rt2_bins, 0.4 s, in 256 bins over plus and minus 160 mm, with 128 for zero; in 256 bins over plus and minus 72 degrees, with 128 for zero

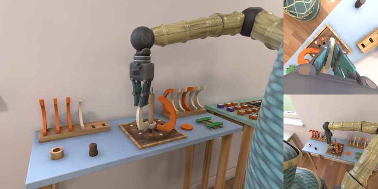R 628 -65 163, -1 -1 -100, 93 36 -1, 11. Camera 106 321 348, 78 -58 -24, -59 -81 3

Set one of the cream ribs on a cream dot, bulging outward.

0 128 128 120 128 128 128 255
